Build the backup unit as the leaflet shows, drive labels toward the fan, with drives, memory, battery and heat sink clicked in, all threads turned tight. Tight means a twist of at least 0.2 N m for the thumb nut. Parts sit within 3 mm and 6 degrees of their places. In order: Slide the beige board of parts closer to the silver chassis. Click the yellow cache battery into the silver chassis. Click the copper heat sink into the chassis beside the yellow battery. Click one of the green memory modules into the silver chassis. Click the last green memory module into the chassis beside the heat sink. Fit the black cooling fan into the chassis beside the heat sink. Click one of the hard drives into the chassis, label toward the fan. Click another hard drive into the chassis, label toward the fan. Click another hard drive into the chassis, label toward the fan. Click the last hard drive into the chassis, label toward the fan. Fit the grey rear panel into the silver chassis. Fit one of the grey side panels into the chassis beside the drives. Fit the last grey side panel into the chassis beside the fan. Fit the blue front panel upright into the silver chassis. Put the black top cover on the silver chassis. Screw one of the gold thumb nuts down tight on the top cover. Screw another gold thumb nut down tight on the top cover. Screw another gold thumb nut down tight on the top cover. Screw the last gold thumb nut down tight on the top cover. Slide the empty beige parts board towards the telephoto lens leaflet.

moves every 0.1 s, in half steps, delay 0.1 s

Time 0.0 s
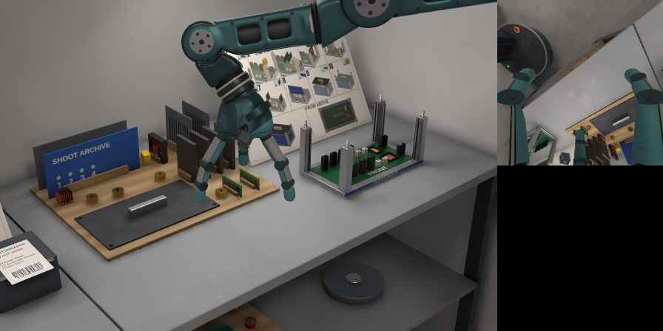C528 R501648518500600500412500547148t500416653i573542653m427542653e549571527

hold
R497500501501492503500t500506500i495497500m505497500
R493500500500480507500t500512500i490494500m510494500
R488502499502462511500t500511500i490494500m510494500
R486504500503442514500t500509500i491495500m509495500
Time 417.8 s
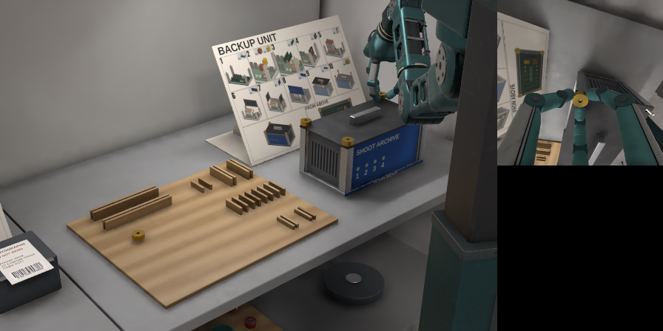C528 R582669668499600500533500406023t500480652i518510652m484509652e591644595

R500500500
Ri500500499
Rm500500499
R498500499500486500500
R498500499500444500500
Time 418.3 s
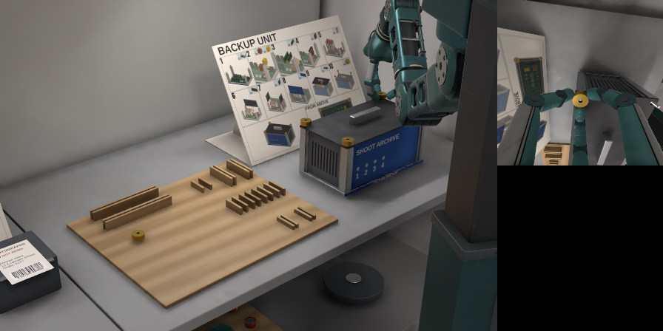C528 R582669669500600500528500404025t500480652i519511651m482510651e589645595

R500500500498404499500
R502500501500386500500
R502500501499382502500t500498501i503502502m500500502
R502500501499380502500t500503499i497498499m503498499
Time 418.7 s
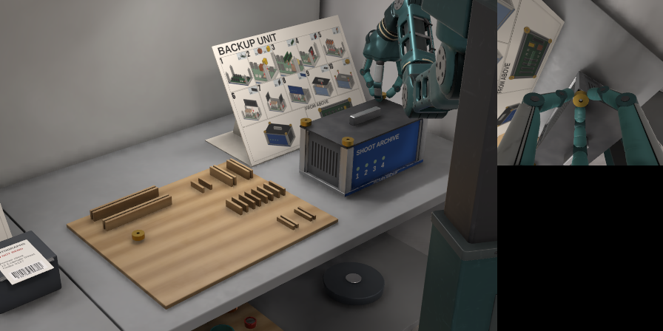C528 R582669668501600500574499433025t500480652i519511651m483510651e593641598

R500498500501408503500t500510496i489493495m511494495
R500498500501492503500t500516493i480488489m519489489
R502500501500572500500
R500500500500612500500t500509497i489494495m512493494
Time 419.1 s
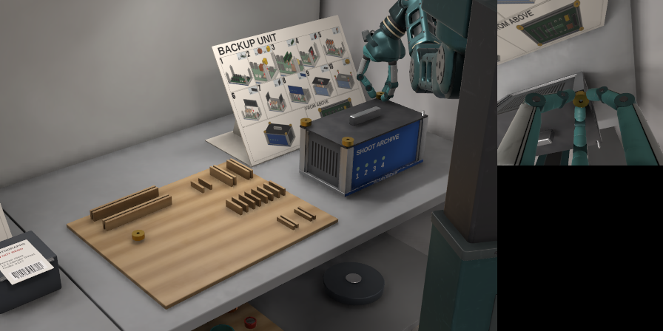C528 R582669668500600500596500472020t500483651i517510650m484509651e595635601

R500498500500620500500t500506498i493496497m508496496
R500498500500620500500t500501499i498499499m502499499
R500500500501592498500t500500499i501500500m499500500
R498500499501508498500t500499500m499501500
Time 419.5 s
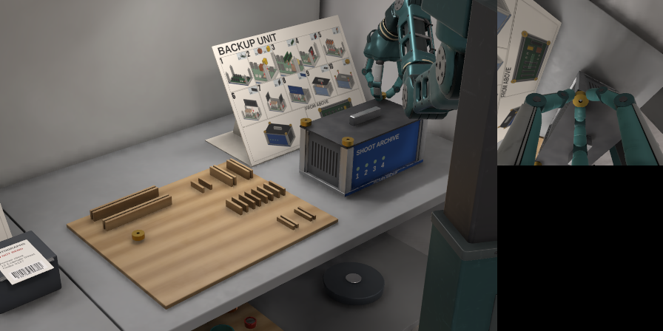C528 R582669669500600499553499415021t500482652i517510651m484509651e592643596

R498500499500428500500
R501500498500388500500
R502500501500382500500t500498501i502501501m500500501
R500500500500380500500t500504499i496498499m504498499
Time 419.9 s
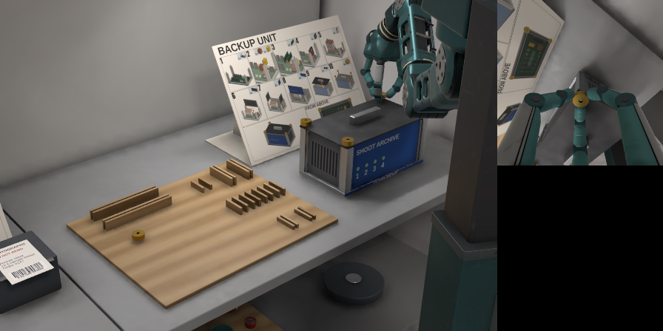C528 R582669668501600500581499441025t500480652i519511651m483510651e595638599

R500498500501408503500t500510495i488493494m512493494
R500498500501492503500t500517492i480488489m519489489
R502498501500572500500t500514493i482489489
R500498500500612500500t500509496i488493494m512493494
